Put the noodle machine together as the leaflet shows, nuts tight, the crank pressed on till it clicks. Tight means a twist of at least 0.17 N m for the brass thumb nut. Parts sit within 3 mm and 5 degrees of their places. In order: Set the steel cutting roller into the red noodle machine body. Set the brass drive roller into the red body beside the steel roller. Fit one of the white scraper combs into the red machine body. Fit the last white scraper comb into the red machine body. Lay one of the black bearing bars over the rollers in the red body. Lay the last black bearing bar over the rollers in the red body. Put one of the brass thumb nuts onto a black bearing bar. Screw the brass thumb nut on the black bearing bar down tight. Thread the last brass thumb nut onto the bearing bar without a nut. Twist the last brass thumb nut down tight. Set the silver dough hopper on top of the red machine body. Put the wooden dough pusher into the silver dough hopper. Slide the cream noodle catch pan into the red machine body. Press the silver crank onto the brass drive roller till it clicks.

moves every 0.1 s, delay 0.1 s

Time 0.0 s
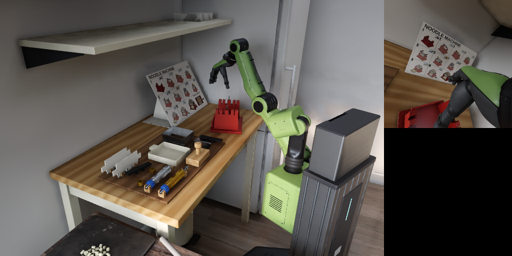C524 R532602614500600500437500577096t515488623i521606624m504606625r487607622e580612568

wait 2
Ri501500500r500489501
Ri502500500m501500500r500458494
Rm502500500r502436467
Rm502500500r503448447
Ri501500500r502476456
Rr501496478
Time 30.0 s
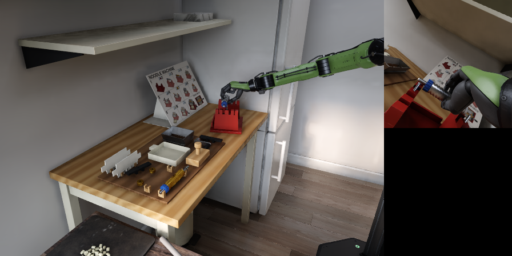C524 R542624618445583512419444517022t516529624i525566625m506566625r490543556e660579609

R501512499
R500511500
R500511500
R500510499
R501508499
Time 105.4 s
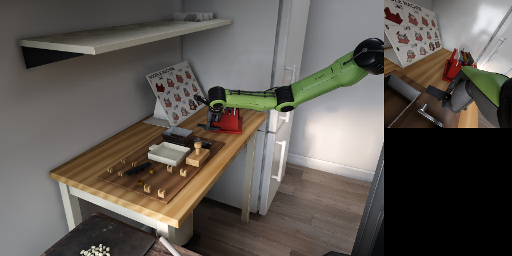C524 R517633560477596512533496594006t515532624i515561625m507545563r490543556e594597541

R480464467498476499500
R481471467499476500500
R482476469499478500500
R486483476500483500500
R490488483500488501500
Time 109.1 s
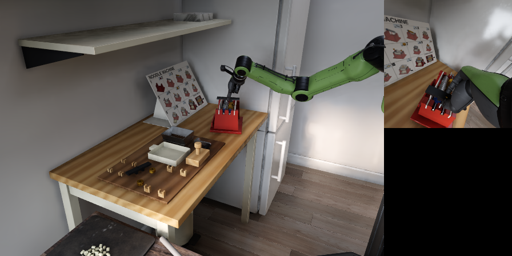C524 R543615599476597507520498598006t515532624i515561625m507545563r490543556e620595567

R497517498500498501500
R498518498
R499512499
R500506500
R500501500500500500500
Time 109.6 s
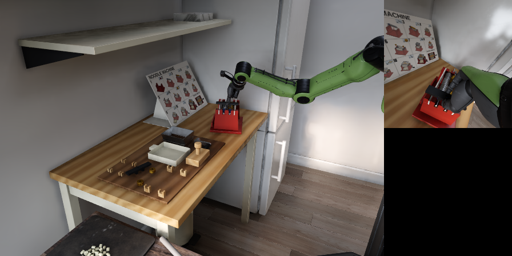C524 R542621598475596507518498598006t515532624i515561625m507545563r490543556e621597566

hold
hold
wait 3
R500504499
R500507499
R500506500
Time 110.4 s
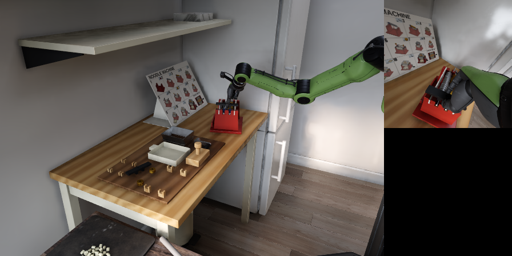C524 R542623598474596506518498598006t515532624i515561625m507545563r490543556e622597566

R500502500500500500500
hold
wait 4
R500505500
R500510500
R500512500
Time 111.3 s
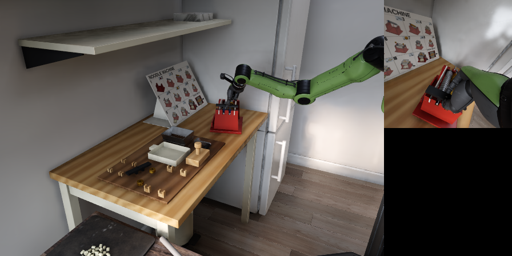C524 R542624598474596506518499598006t515532624i515561625m507545563r490543556e622598566

R500509500500500500500
R499504499
R499501499500500500500
hold
hold
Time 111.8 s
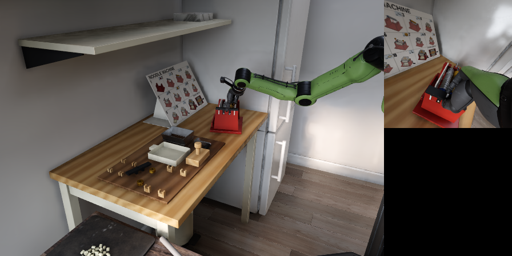C524 R542628598474596505518499598006t515532624i515561625m507545563r490543556e623599565

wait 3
Rt501510497i502490497
Rt500499500i500499500
Rt500498500i500501500
Rt500497500i500503500
Rt500497500i500504500
Rt500497500
Rt500497500m500500502r500499502
Ri500502500m500499507r500499505
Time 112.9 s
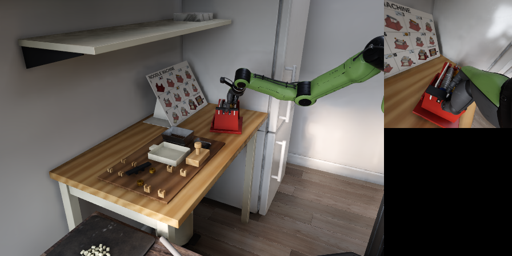C524 R542628598474596505518499598013t515528624i515566625m507545563r490543556e623599565

R501495500m500498508r500499505
R503487499501500499500m500499506r500499505
R503477498502500499500m500500505r500499505
R502471497502499500500m500500502r500499505
R493475490501492499500m500500502r500499503
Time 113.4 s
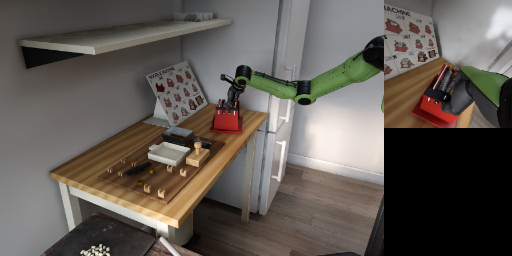C524 R543625598475597506518498598015t515526624i515568625m507543571r490542562e622598566

R480487479501482498500m500500501r500499502
R471505469501475498500t500496501i499503500
R468523465501473499500
R471534465500475500500t500497500
R476537468500479500500i500501500
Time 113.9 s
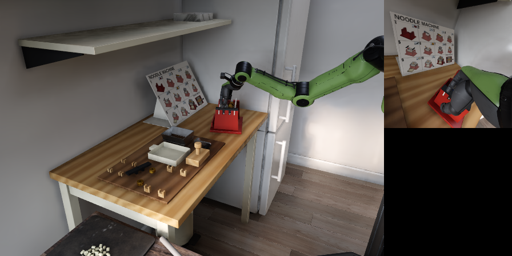C524 R533621586476597500485496599018t515524625i515570625m507543574r490540566e619600561

R483533475500484501500
R490525483500490501500
R495516491499495501500
R498507496
hold
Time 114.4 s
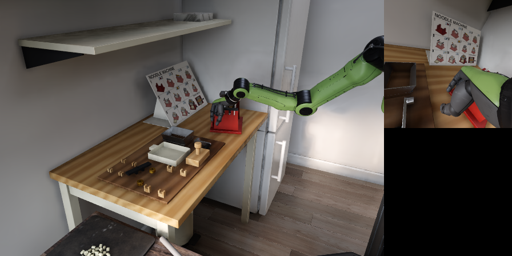C524 R525636574476597494460496592020t515523624i515571625m507543574r490540566e620606554

R500500499500500500500
hold
B503500501
B513500502
B528500503
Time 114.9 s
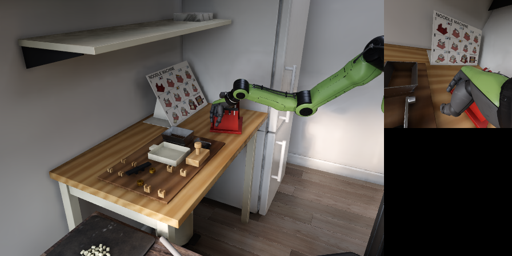C524 R524636574476597493460496591020t515523624i515571625m507543574r490540566e620607554

B542500505
B552500507
B558501508
B561501507
B560500506
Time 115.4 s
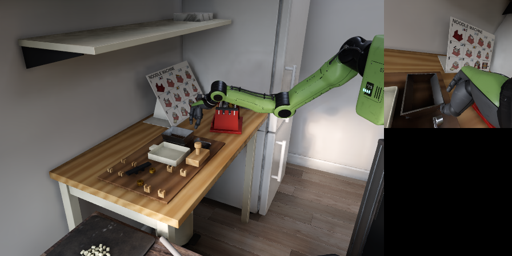C524 R501636568476597493458497591020t515523624i515571625m507543574r490540566e596607549

B554500504
B545500505
B533500505
B519500502
B506500504
